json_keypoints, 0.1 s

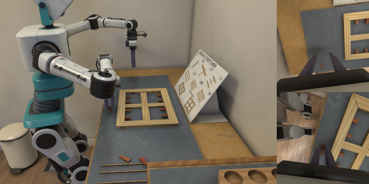R 305 -176 47, 0 0 -100, 99 -11 0, 19. L 540 160 153, 0 0 -100, -23 -97 0, 58. Base. Camera 178 -1150 613, 26 86 -45, 95 -30 -3
{"right": {"points": [304.9, -176.1, 166.9, 285.9, -174.4, 46.8, 324.2, -178.5, 46.9]}, "left": {"points": [539.5, 160.1, 273.1, 530.5, 121.9, 153.1, 548.7, 197.9, 153.0]}, "base": [0.0, 0.0, 0.000]}

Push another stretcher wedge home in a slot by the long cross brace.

{"right": {"points": [319.4, -190.0, 183.9, 301.5, -187.6, 64.0, 335.5, -193.0, 63.7]}, "left": {"points": [539.6, 160.2, 273.1, 530.5, 122.0, 153.1, 548.7, 197.9, 153.0]}, "base": [0.1, 0.0, 0.000]}
